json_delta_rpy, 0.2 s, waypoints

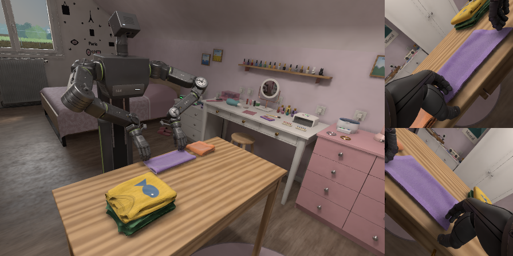R 417 -63 830, 8 1 -100, 100 5 8, 34, tips 13 16 104, 18 63 106, 4 62 105, -11 63 102, -23 65 92. L 417 153 825, 3 -1 -100, -98 18 -3, 35, tips 13 -15 104, 17 -63 105, 3 -63 105, -10 -63 102, -23 -64 91. Base. Camera 1243 -529 1387, -67 64 -37, 66 74 8

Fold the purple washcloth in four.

{"right": {"position": {"x": -10.2, "y": -3.2, "z": 0.5}, "rotation": {"roll": 0.0, "pitch": -0.1, "yaw": 0.0}, "grip": 0.44, "thumb": {"thumb_x": 0.0, "thumb_y": -0.3, "thumb_z": 0.2}, "index": {"index_x": 0.0, "index_y": -0.1, "index_z": 0.0}, "middle": {"middle_x": 0.0, "middle_y": -0.1, "middle_z": 0.0}, "ring": {"ring_x": 0.0, "ring_y": 0.1, "ring_z": 0.0}, "little": {"little_x": 0.1, "little_y": 0.1, "little_z": 0.0}}, "left": {"position": {"x": -14.7, "y": 0.0, "z": 0.4}, "rotation": {"roll": 0.0, "pitch": -0.2, "yaw": 0.0}, "grip": 0.44, "thumb": {"thumb_x": -0.2, "thumb_y": 0.2, "thumb_z": -0.3}, "index": {"index_x": 0.2, "index_y": -0.1, "index_z": -0.2}, "middle": {"middle_x": 0.0, "middle_y": -0.2, "middle_z": -0.3}, "ring": {"ring_x": 0.0, "ring_y": -0.1, "ring_z": 0.0}, "little": {"little_x": -0.4, "little_y": -0.8, "little_z": 0.3}}, "base": {"forward": -0.3, "left": 0.6, "turn_left": 0.0}}
